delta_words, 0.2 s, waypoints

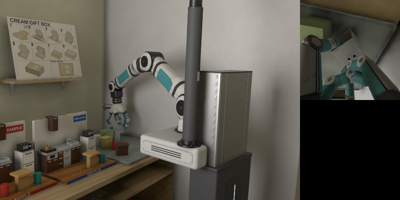R -175 436 1884, 10 99 2, 97 -10 24, 64, tips 0 -47 147, -13 4 121, 21 30 147, -21 29 147, 20 7 93. Base. Camera 534, 0 14 99, 100 -3 0

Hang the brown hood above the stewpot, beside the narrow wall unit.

R down 20 near 1 tipaway 1 open 1t500501500i499501498m500500500r500500500l500500501 B500500500
